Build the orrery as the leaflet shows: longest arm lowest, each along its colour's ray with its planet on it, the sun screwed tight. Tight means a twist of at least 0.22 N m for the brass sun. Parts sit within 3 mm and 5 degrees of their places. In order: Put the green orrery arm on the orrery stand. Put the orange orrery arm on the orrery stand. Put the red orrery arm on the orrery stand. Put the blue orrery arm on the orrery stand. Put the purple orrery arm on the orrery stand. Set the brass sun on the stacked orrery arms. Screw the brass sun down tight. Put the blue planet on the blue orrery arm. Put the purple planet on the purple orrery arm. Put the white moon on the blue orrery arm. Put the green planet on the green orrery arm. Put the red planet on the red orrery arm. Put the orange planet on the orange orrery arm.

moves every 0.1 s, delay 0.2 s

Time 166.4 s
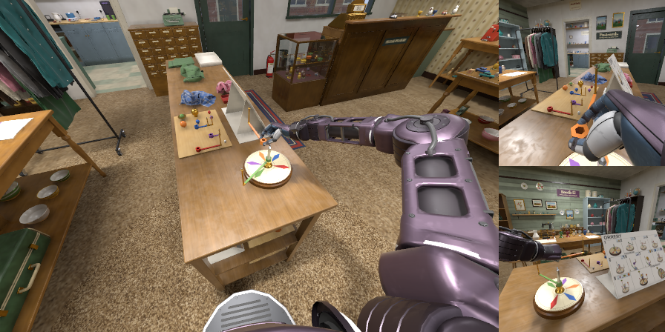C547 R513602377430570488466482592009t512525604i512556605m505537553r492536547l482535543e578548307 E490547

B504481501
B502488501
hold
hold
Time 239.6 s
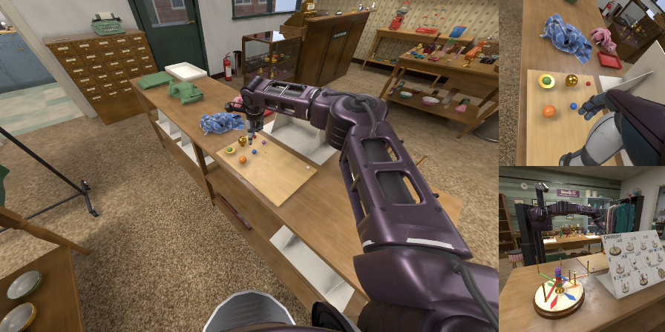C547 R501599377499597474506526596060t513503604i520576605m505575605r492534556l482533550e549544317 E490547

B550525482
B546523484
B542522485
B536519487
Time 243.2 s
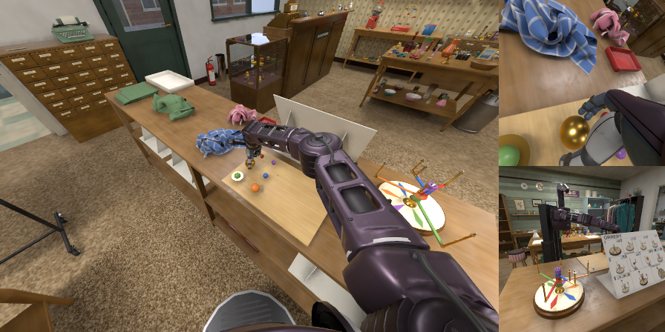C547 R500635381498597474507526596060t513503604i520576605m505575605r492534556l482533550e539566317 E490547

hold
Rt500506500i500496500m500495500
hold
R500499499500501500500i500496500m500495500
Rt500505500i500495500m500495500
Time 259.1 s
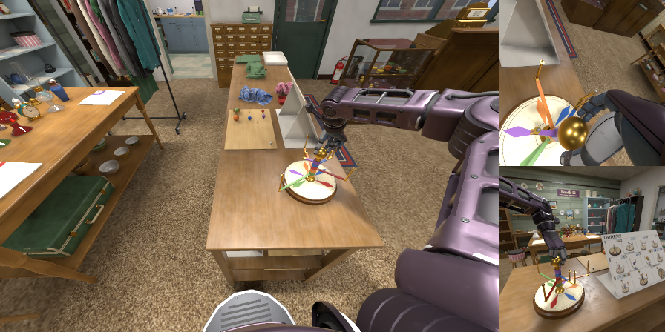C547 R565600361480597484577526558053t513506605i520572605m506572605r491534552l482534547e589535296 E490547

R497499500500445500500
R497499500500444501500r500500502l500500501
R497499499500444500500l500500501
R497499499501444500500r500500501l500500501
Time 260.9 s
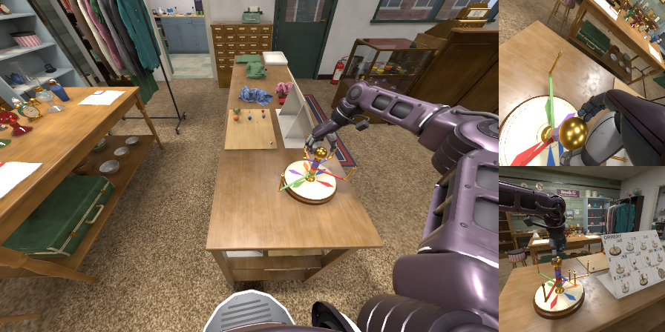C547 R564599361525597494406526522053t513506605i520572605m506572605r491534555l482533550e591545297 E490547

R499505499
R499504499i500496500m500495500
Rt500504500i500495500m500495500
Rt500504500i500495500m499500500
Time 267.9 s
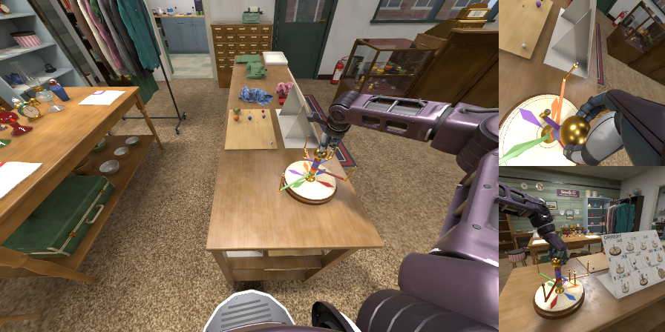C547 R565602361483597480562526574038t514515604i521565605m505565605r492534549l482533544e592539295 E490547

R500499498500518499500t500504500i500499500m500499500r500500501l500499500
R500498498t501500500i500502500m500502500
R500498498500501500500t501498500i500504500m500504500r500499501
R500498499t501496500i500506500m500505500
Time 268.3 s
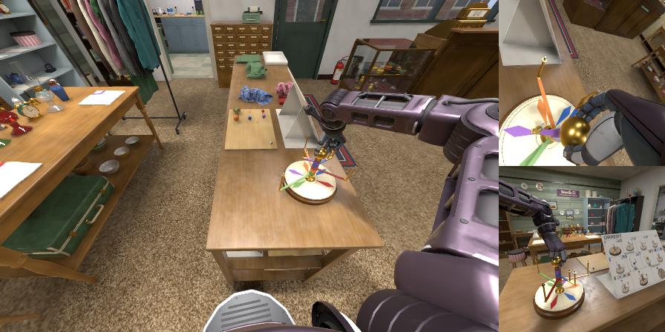C547 R565602361479597486582525551041t514513605i521566605m505566605r492534549l482533544e589538297 E490547

R499497500t499493500m500505500r500499503l500500501
R498495499500498500500i499503500l500501503
R498494499500489500500t499497500l500500503
R498495500500476500500r500500502e508499492
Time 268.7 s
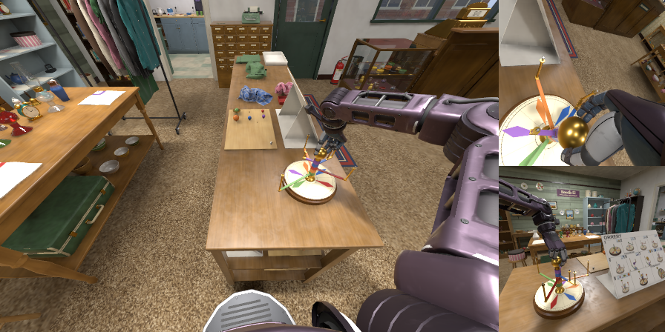C547 R565600361479597485581526553052t513506605i520571605m505572605r492533551l482533546e589537297 E490547

R498497500500462500500l500500501e512502489
R497498500500451500500r499501503l500500503
R497499500500445501500
R497500499500443501500r500500502l500500501e511507490
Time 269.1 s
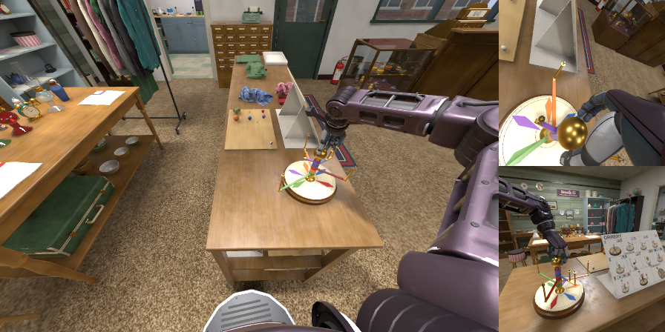C547 R565600361488597477548526584053t513506605i520572605m505572605r492533553l482533548e593538294 E490547

R498500499500444500500r500500501l501500501
R497499499500444500500
R497499498500444500500
R497499498500444500500
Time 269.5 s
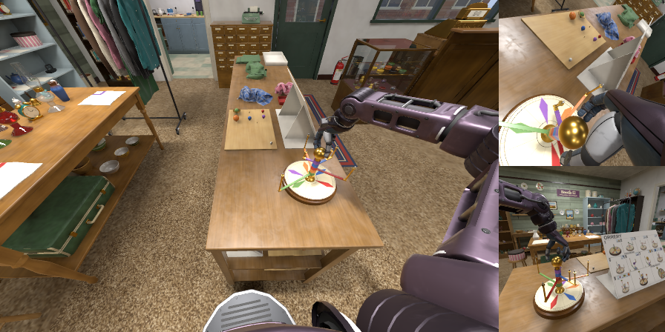C547 R565600361508596474471527592053t513506605i520572605m505572605r492534555l482533550e596542291 E490547

R498500498500444500500e491507511
R498500498500445500500
R498499498500454500500
R498499497500467500500
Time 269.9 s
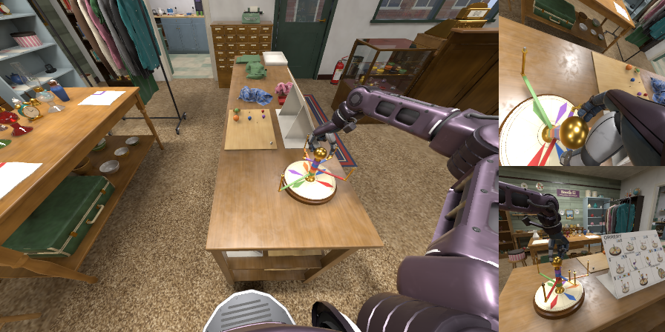C547 R564600361524596488414527544053t513506605i520572605m505572605r492534555l482533550e593545295 E490547

R499499498500482500500
R499500498500493500500
hold
hold
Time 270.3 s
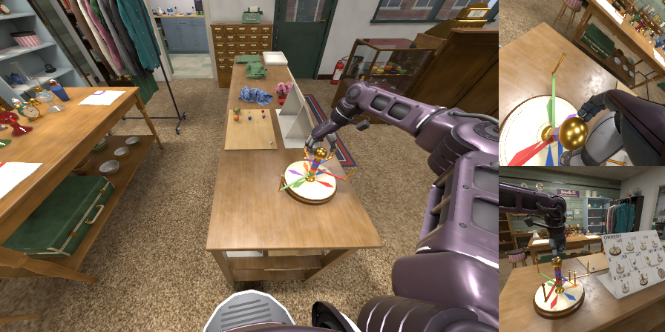C547 R564600361526597496405526515053t513506605i520572605m505572605r492534555l482533550e590546298 E490547

R500502500
R500505500t499505500i500494500m500495500
R500505500
R499504499i500494500m500495500
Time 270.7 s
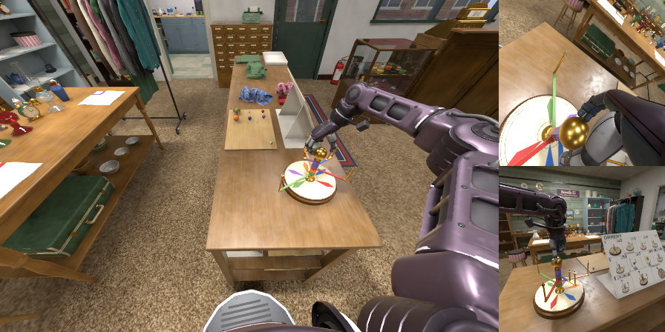C547 R564601361526597496405526515051t513507605i520571605m505571605r492534555l482533550e590547298 E490547

Rt500504500i500500501m500499500
Rt500504500i500501500
Rt500504500m500501500
Rt500504500
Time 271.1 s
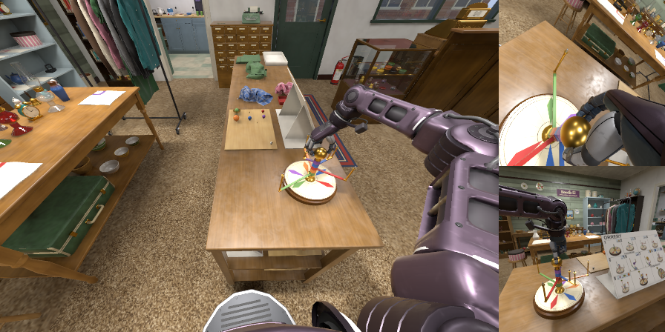C547 R564602361526596496405526516043t512513605i520568606m505568605r492534555l482533550e590548298 E490547

Rt500501500i500499500m500498500
R499499499500501500500t501506499i500496500m500496499r500500499l500500499
R499499499500511500500t501511498i499493500m500493499r500500497l500500498e503495497
R500499500500523500500t501513497m500493498
R500499500500539500500t501514497i499493499m500492498l501500498
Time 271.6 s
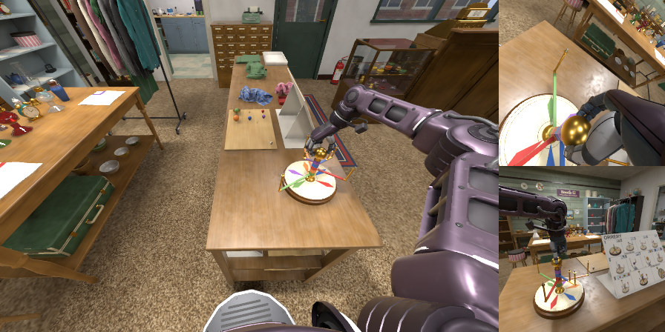C547 R564602361526596494406526521040t512515605i520567605m505567605r492534554l482533549e590547298 E490547

R501499501500550499500i499492499r500500498l501500498
R501499501501555499500r500500498
R501499500501556500500t501513498r500500498l500500498e508490490
R502499500501557500500
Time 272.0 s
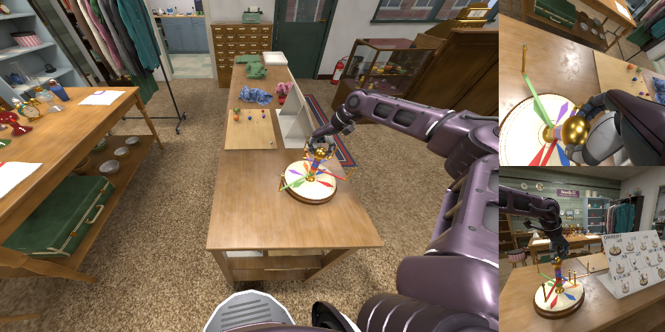C547 R565602361518596479438527573038t513516604i520567605m506566605r492533552l483533547e595544293 E490547

R502499500501557500500i499493499r500500498l500500498
R502499500501558500500
R502499499501557500500
R502499499500557500500m499493499r500501498l500501499
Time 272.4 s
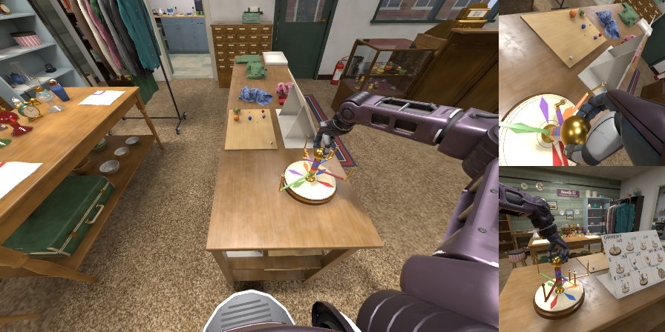C547 R565602361498596474510526596039t513515604i520566605m506566605r492533550l482533545e595541292 E490547

R502499498500555500500
R502499498501546499500e486493512
R501499498501534499500t500511498i499495500m500496499
R501498499500519499500t500504500i500499500m500499500
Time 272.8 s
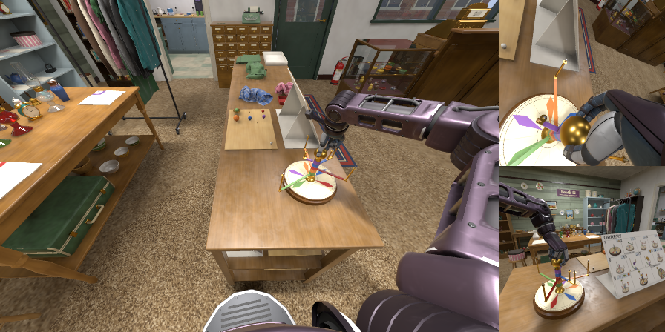C547 R565602361480597484576526559039t513514605i520565605m505565605r492534548l482534544e591539296 E490547

Rt500499500i500502500m500502500r500500501
R500498499t500498500i500504500m500504500
R499498499t501496500i500506500m500506500
R498497499t500494500m500505500r500500503l500500501
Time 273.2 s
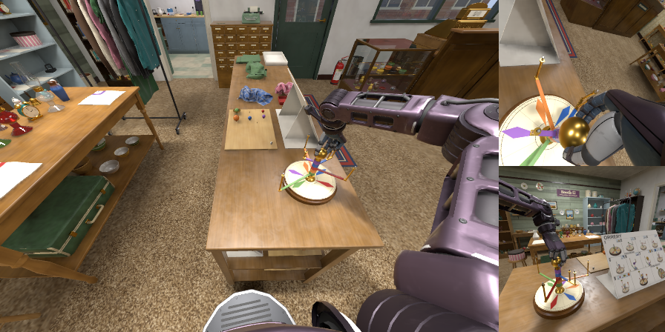C547 R565602361479597486583525550043t513511605i520567605m505567605r492534548l482534544e589538298 E490547

R498495499500498501500l500499504
R498495499500489501500t500497500m500502500
R499496499500477500500r500500502
R498497500500461500500t500501500
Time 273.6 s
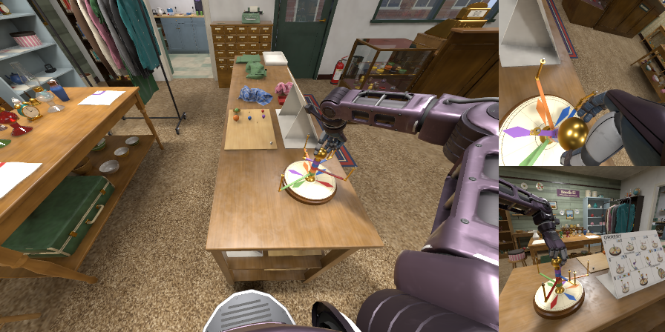C547 R565600361480597484577526558053t513506605i520572605m505572605r492534551l482533547e589538297 E490547

R497498500500450500500r500500502l500500501e514504487
R497499500500445500500l500500501
R497499499500444500500r500500502l500500501
R497499499500444501500l500500501
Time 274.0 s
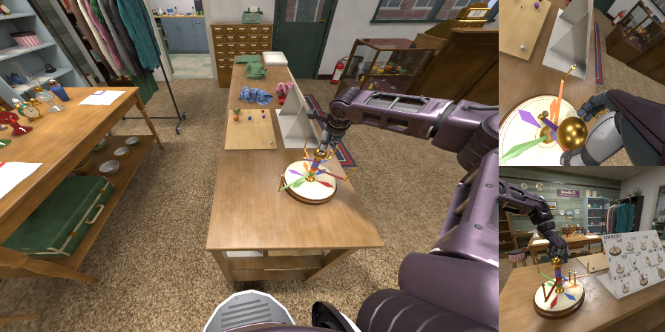C547 R565600362495596474520526594053t513507605i520572605m505572605r492534553l482533548e594540293 E490547

R497500499500444501500r500500502l501500502
R497500499500443500500e498506504
R497499498500443500500
R497499498500443500500
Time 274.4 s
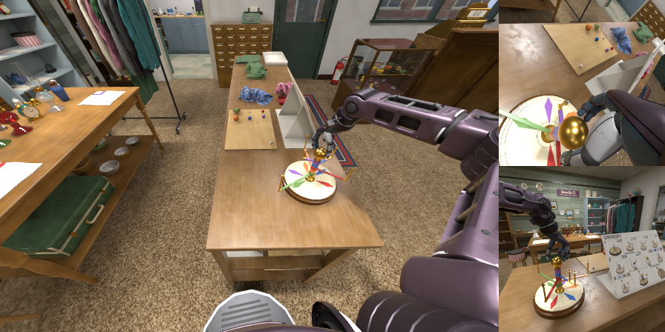C547 R565600361513596476455527585053t513507605i520572605m505572605r492534555l482533550e596543292 E490547

R498500497500445500500
R499500497500455500500
R499499498500466500500
R499499498500481500500
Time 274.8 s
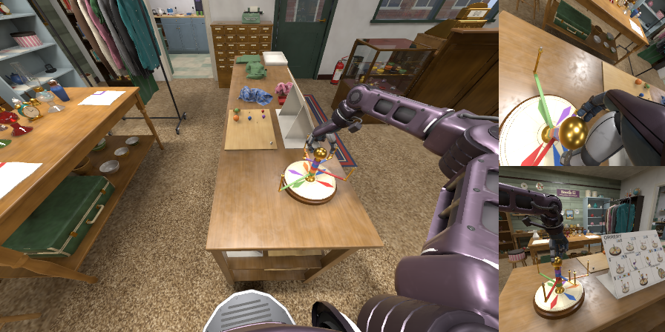C547 R564600361525596491409526532053t513507605i520572605m505572605r492534556l483533550e592546296 E490547

hold
hold
hold
R499502500e499498500
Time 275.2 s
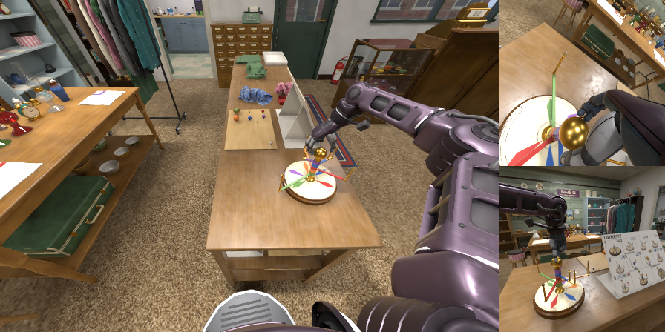C547 R564600361526597495405526516053t513507605i520572605m505572605r492534556l483533550e590547298 E490547

R498505500t500504500i500495500m500495500e498498502
R499505499
R499503499i500495500m500495500
R500502499t500504500i500495500m500495500
Ri499500500m500495500
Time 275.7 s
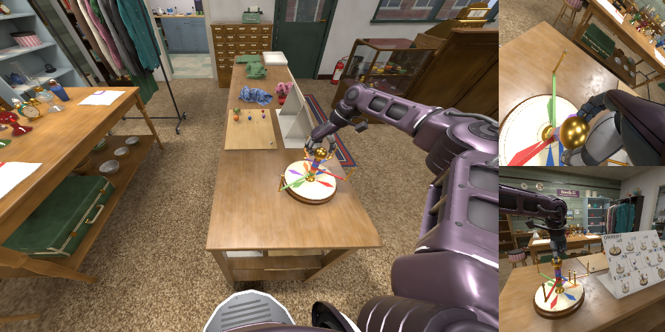C547 R564602361526596495405526516046t513510605i520568605m505568605r492534556l483533550e590547298 E490547

Rt500504500i500501500m501500500
Rt500504500m500501500
Rt500501500i500499500m500498500
R499499498500502500500t500505499i500495500m500493499r500500499l500500499
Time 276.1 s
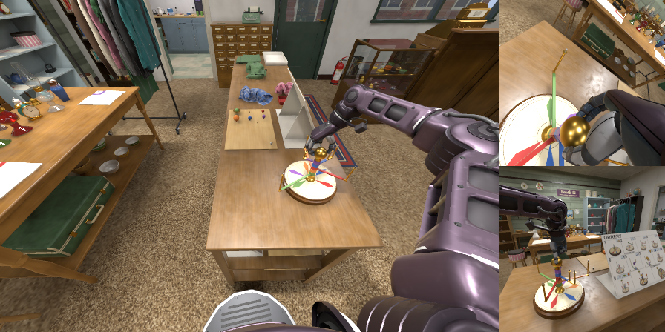C547 R564602361526597495405526516042t513513605i520567605m506567606r492534556l483533550e590547298 E490547

R499499499500510500500t500510498i499492499m500490498r500500497l500500498
R500499500500521499500t501513498
R501499500500535499500t501514498i499493499m499490498l500500498
R501499500501545500500r499500498l501500498
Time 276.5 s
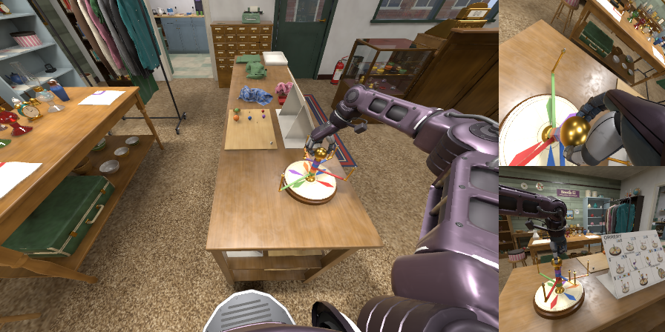C547 R564602361525596493407526525039t512514604i520565605m506566606r492534554l482533549e591546297 E490547

R501499500501551500500r499500498e512491486
R502500500501552500500r500500498l500500498
R502500500501552500500
R502500499501552500500r500500498l500500498
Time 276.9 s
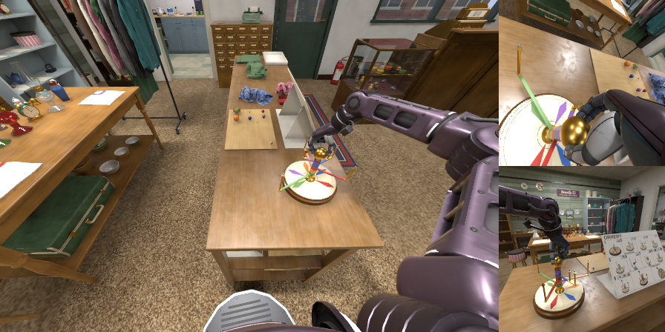C547 R564602362517596479440527575038t513515605i520565605m505565606r492534552l483533547e595544292 E490547

R502500499500552500500
R502500499500552500500e494490504
R501500498500552499500r500501498l500501498
R501499498500550499500
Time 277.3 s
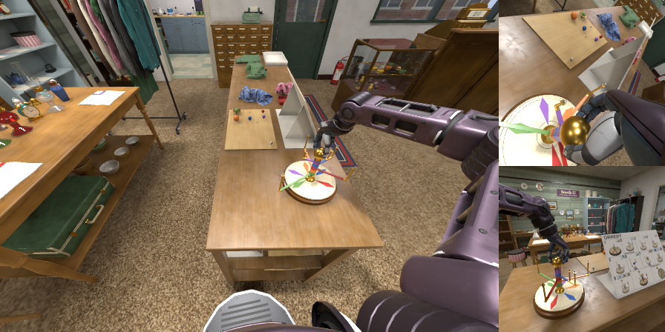C547 R565602362498596474507526596038t513514605i520565605m505565606r492534550l482533545e595541292 E490547

R501500498500542500500
R501499498501530500500t500510498i500495499m500494498
R500499498501516500500t500504500i500499500m500498500
R499499499500506500500t500499500i500502500m500502500r500500501l500500501
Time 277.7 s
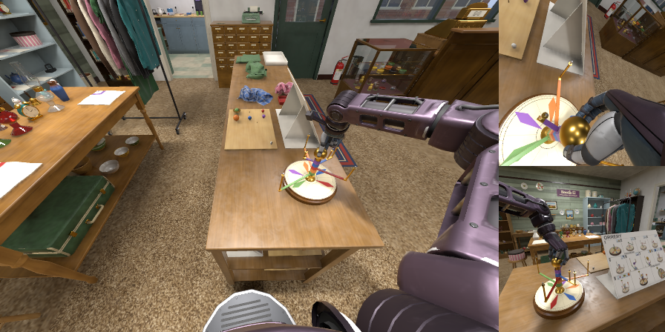C547 R565602361482597481566526570038t513514605i520565605m505564605r492535548l482534543e592539295 E490547

R499498499t500497500i500504500m500504500
R499498499t500496500i500506500m500506500
R499496499t500493500i500506500m500507500r500500502l500500502
R499495499500498500500t500495500i500504500m500504500r500500503l500500503
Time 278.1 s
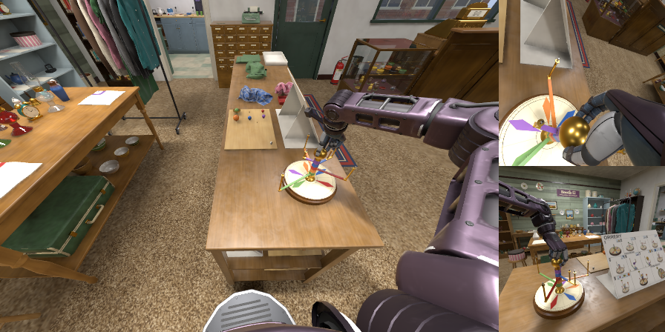C547 R565602361481597482570526567045t513511605i520568605m505568605r492534549l482534544e591538296 E490547

R499495500500488500500l500499502e503496496
R498496500500475500500l500500501
R497497500500459500500r500500502l500500501
R497498499500447500500
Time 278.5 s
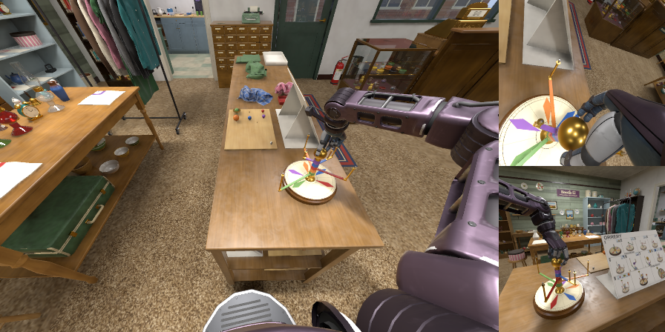C547 R565600362484597480562526574054t513506605i520572605m505572606r492534551l482533547e592538294 E490547

R497499499500441500500t500501500l500500501
R497499499500440500500r500499503l501499503e506507495
R497499499500440500500
R497499499500440500500r500500502l500500501
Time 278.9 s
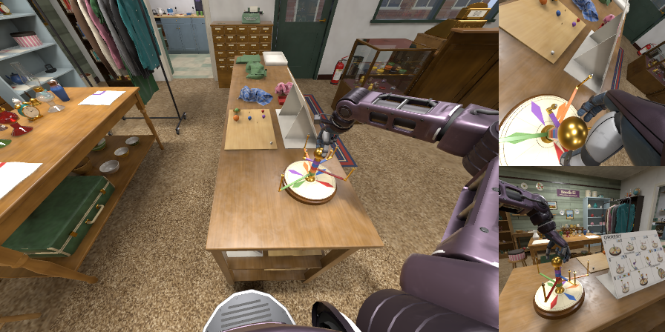C547 R564600361505596474485527595053t513506605i520572605m505572606r492534554l482533548e596541291 E490547

R498500498500440500500l500500501
R498500497500442500500
R498499497500452501500e488504513
R498499498500464501500
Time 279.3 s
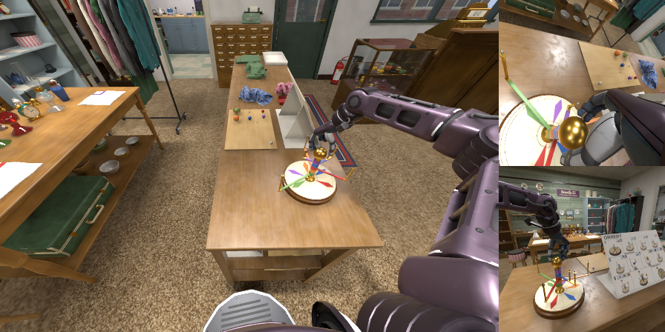C547 R565600361521596484424527559053t513507605i520572605m505572606r492534556l482533550e593545295 E490547

R499499499500480500500
hold
hold
hold
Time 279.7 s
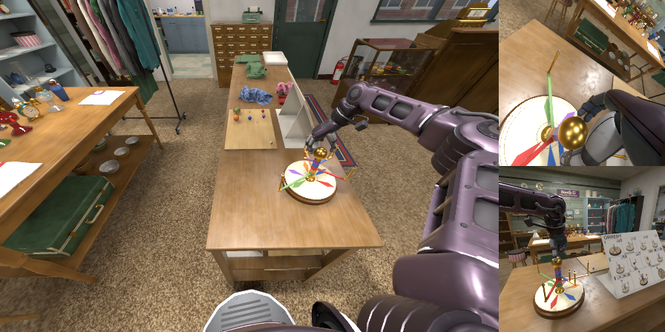C547 R564600361525597494406526522053t513507605i520572605m505572606r492534556l482533550e590546298 E490547

R499502498
R498505498t500504500i500495500m500495500
R499506498
R499504499i500495500m500495500
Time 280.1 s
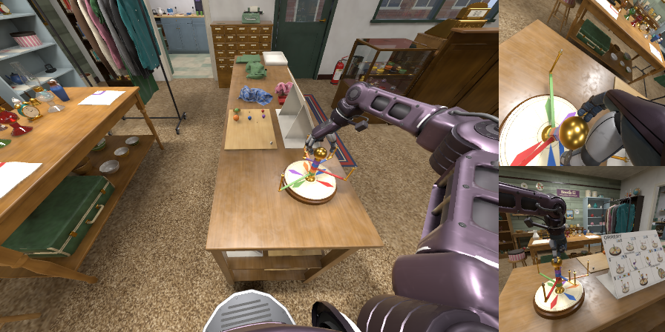C547 R564601361525596494406526522052t513507605i520571605m505571606r492534556l482533550e590546298 E490547

Rt500504500i500495500m500495500
Ri500495500m501500500
Rt500504500i499500500
Rt500500499i499499500m500498500
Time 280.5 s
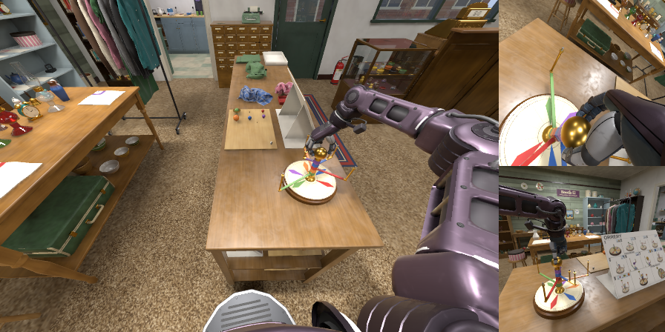C547 R564602361525596494406526522043t513512605i520567605m506568606r492534556l482533550e590547298 E490547

Rt500505499i499496500m500495499r500500499l500500499
R499499499501502500500t500510498i499493499m500492498r500500497l501500498
R499499499501511500500t500513498i499492499m500492498
R500499500500523500500l501500498
R501499500500537499500t501511499r500500498l500500498
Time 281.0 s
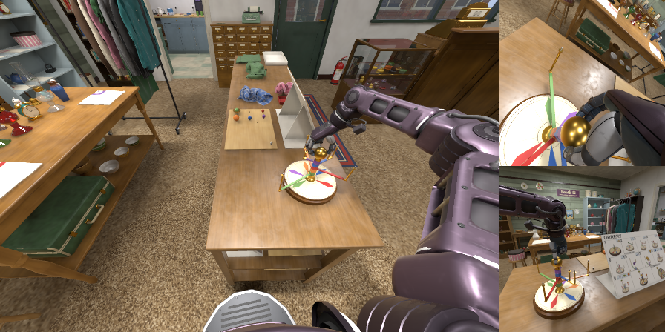C547 R564602361525597493408526528040t512513604i520565605m506565605r492534553l483533549e591546297 E490547

R501499501500548499500t502510499r500500498l500500498e511492487
R502499500501554500500t502511499r500500498l500500498
R502499500501556500500t502512498i499492499m500492498r500500498l500500498
R502499499501556500500t501513498i499491499r500500498e504490493
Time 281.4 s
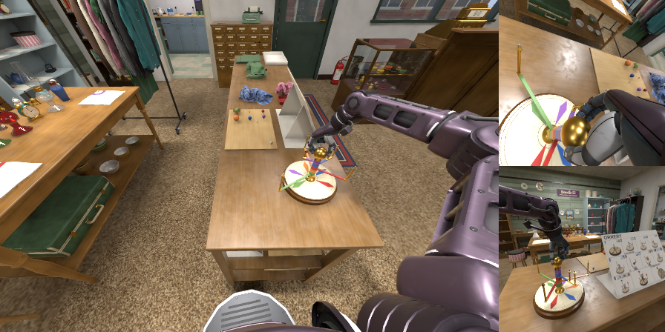C547 R564602361517596479441527576040t513513604i520566605m505566605r492534551l482533546e595544292 E490547

R502499499501556500500r500500498l500501498
R502499498501556500500r499500498
R502499498500555500500r499501498
R502500498500556500500
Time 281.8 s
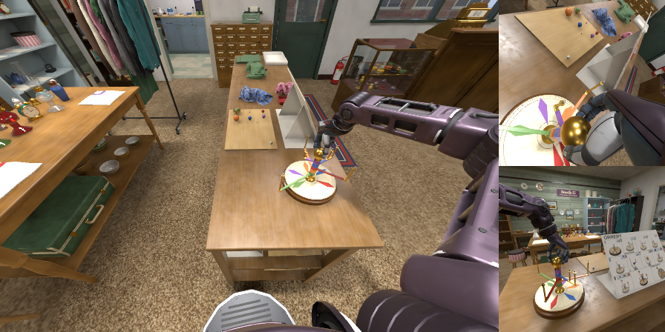C547 R565602361497597474513526596039t513514604i520566605m506566605r492534549l482534544e595541292 E490547

R501500497500554499500
R501499497501545499500t500513498r500501499l500501499
R501499498501532499500t500510499i499494499m499495499e490495508
R500499498500518500500t500503500i500498500m500498500l501500500
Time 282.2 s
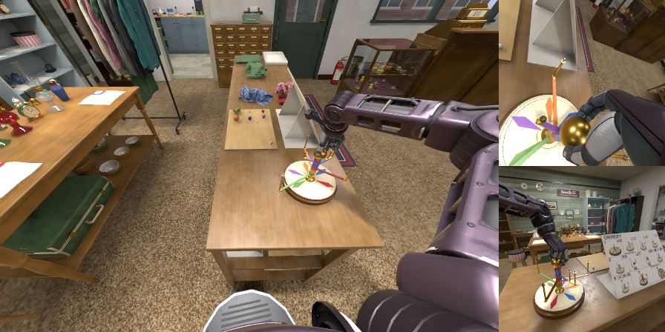C547 R565602361480597485577525558039t513513604i520565605m506565605r491535547l482534543e591539296 E490547

R500498498t500499500i500501500m500501500r500499501l500499501
Rt500497500i500504500m501504500
R499497499t500496500i500505500m500506500e498494500
R498496499t500495500i500506500m500506500r500500502l501499502e498494500
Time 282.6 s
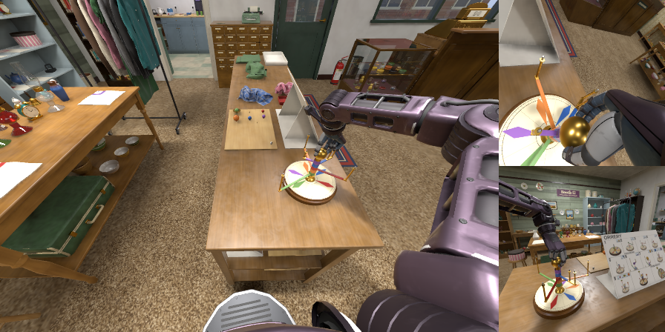C547 R565602361478597486583526549043t513511605i520567606m506566605r492534548l482534544e589538297 E490547

R498495499500498500500r500501504l501498502e499494499
R498495499500488500500t499498500r500500504l501499504e504498496
R499495500500476500500l500500503e508500493
R498497500500461500500r500500502l500500502e514505488
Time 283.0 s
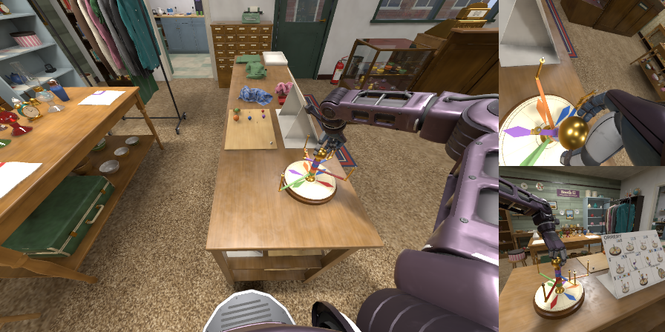C547 R565601361479597485580526555053t513506605i520572606m506572605r492535552l482532546e589536297 E490547

R498499500500450500500r500500502l500500501
R497499500500444500500l500500501
R497499500500442500500r500500502
R497499499500442500500l500500501
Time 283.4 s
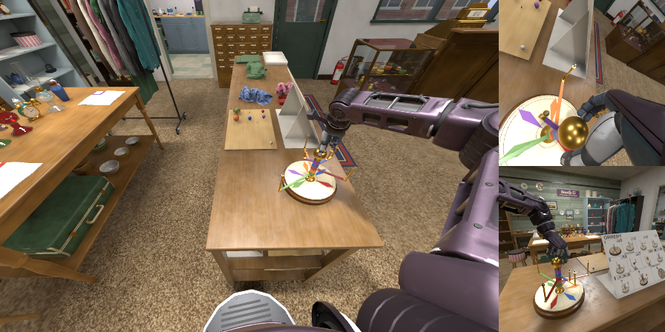C547 R564600361495596474520526594053t512506605i520573606m506572605r492534554l482532549e594539293 E490547

R497499499500442500500
R497499498500442500500e499507503
R497500498500442500500
R498500498500442500500
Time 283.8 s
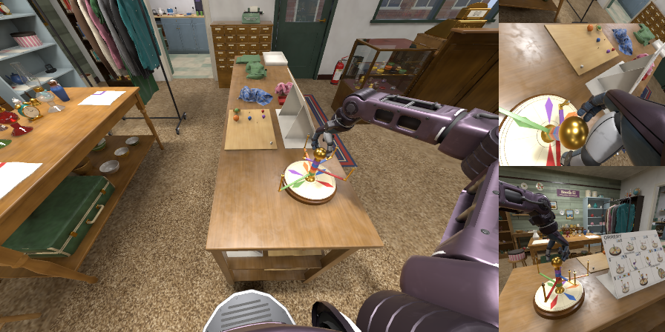C547 R564600361514596477453527584053t512506605i520573606m506572605r492534555l482532550e596543292 E490547

R498500497500444500500e487504514
R498499497500453500500
R499499498500466500500
R499500498499481500500
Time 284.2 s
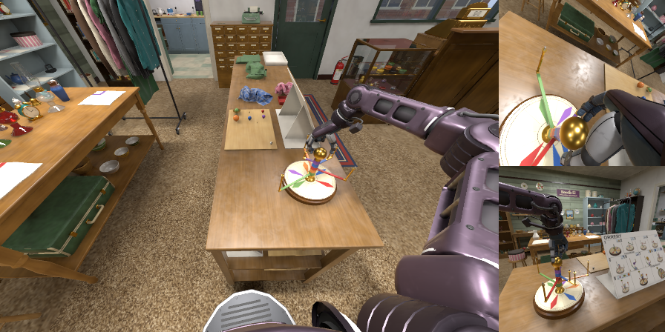C547 R564600361525596493408526528053t512506605i520573606m506572605r492534555l482532550e591545297 E490547

hold
hold
hold
R500502499
